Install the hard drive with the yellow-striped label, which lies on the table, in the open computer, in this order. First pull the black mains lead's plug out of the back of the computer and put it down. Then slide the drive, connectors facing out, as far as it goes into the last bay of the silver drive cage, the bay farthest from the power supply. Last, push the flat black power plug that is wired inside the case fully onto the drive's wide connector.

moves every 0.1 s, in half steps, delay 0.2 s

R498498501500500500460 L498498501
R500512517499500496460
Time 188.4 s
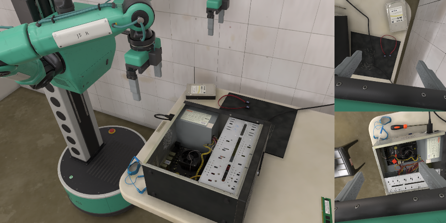C541 R476625417499600500545500589110e384583405 L538637531500600501545500589110e503597616

R505534541497500493460
R510552560494500489460
R513562574493500488467e512500504
R514568580492500486500e516496509
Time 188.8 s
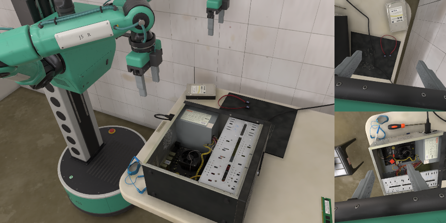C541 R477630422503600499545500589053e384584404 L538637531500600501545499589110e503597616

R514570582494498485500e523496510
R514570582494498485500
R514570580494500485500
R514570580494500485500
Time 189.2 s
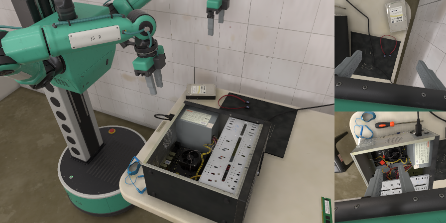C541 R480644439513599493545500590032e387583406 L538637531500600501545500589110e503597616

R514568580494500485500e550490530
R513566579493498488500e555488537
R511562575493498488500e558490540
R510554565496500489500e553494538
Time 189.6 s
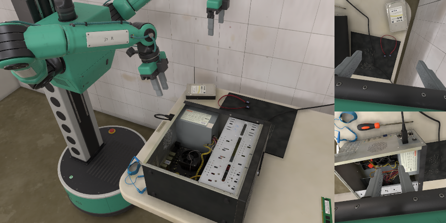C541 R483659456523597488545500589032e395582410 L538637531500600501545499589110e503597616

R507542551496500491500
R503526531497500493500
hold
R496500501
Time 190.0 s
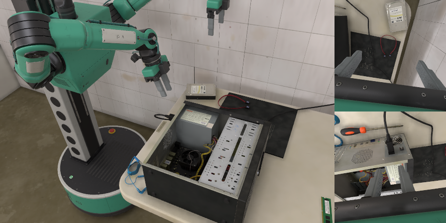C541 R486670469530594485544501590032e406579419 L538637531499600501545500589110e503597616

hold
R498498501
hold
hold
R497496499
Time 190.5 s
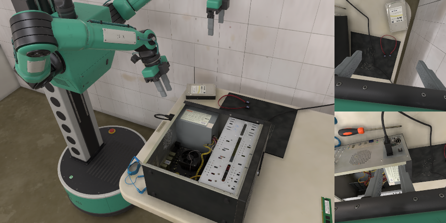C541 R486671469531594484544500590032e407579420 L538637531500600501545500589110e503597616

hold
hold
hold
R501530497
R505562496499500498500
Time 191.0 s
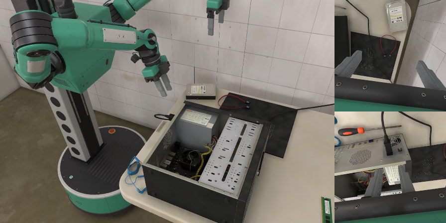C541 R486671469531594485544500590032e407579420 L538637531500600501545500589110e503597616

R508586493e544532504
R510594492499498496500e548550492
R508590493e547568478
R508580493499500496500e542566480
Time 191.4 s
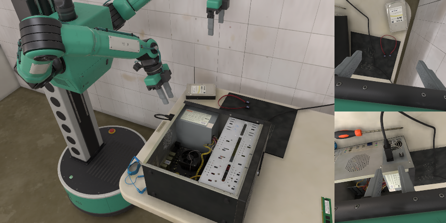C541 R487682469531594484544500590032e413583420 L538637531500600501545500589110e503597616

R510560492e532560482
R509548495e524560478 L496498501
R512540491e520550484
R514536491
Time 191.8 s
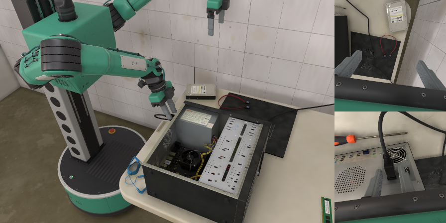C541 R489699467533593484544500590032e421596416 L538637531500600501545500589110e503597616

R516534492
R514532492e514538491
R509518495e506530489
hold
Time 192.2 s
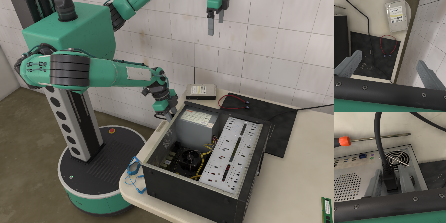C541 R493708465533593484544500590032e425605414 L538637531500600501545500589110e503597616

hold
R503498497499502498468
hold
hold
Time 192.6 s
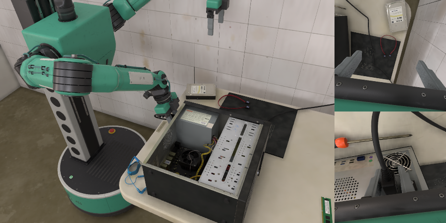C541 R493710465533593484543500590032e426608413 L538637531500600501545500589110e503597616

hold
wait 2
R503498497496500489500
R503500497490500480500
R505500496488502475500
